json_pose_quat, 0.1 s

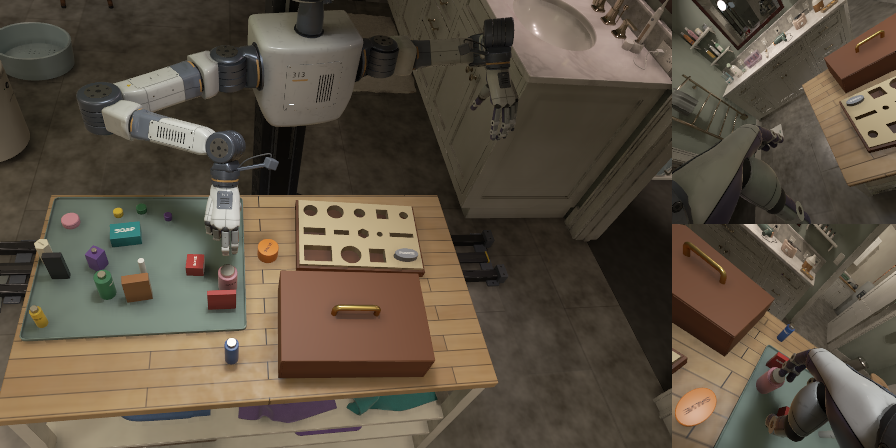R 508 -313 133, 1 1 -100, 96 -27 0, 55, tips 15 12 124, 24 82 126, 6 82 125, -9 40 66, -22 39 59. L 400 391 299, 0 0 -100, -100 0 0, 96, tips 15 12 123, 21 -106 124, 4 -106 125, -13 -107 122, -28 -104 102. Base. Camera 1244 -475 1153, -55 32 -77, 33 93 15
{"right": {"position": [0.508, -0.313, 0.133], "rotation": [0.002, -0.798, -0.603, -0.005], "gripper": 0.055, "thumb": [0.015, 0.012, 0.124], "index": [0.024, 0.082, 0.126], "middle": [0.006, 0.082, 0.125], "ring": [-0.009, 0.040, 0.066], "little": [-0.022, 0.039, 0.059]}, "left": {"position": [0.400, 0.391, 0.299], "rotation": [0.001, 0.707, -0.707, 0.001], "gripper": 0.096, "thumb": [0.015, 0.012, 0.123], "index": [0.021, -0.106, 0.124], "middle": [0.004, -0.106, 0.125], "ring": [-0.013, -0.107, 0.122], "little": [-0.028, -0.104, 0.102]}, "base": [0.000, 0.000, 0.000]}

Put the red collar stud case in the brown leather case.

{"right": {"position": [0.499, -0.362, 0.109], "rotation": [0.000, -0.798, -0.603, 0.001], "little": [-0.022, 0.040, 0.059]}, "left": {"rotation": [0.001, 0.707, -0.707, 0.000]}}
